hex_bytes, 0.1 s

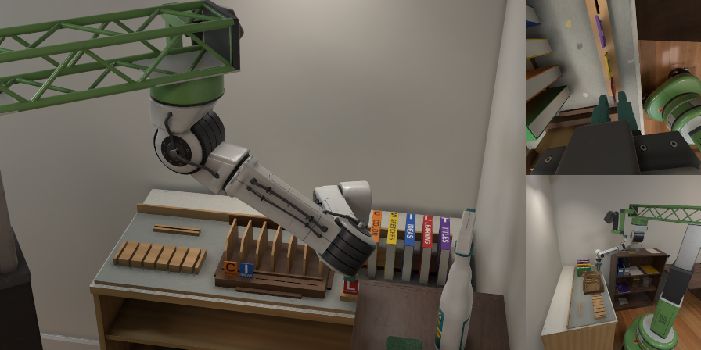R 216 1169 1611, -1 100 0, -19 0 -98, 17. Base. Camera 1260, 0 48 88, 100 0 0

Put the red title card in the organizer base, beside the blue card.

8047FE858800800800D24800800800
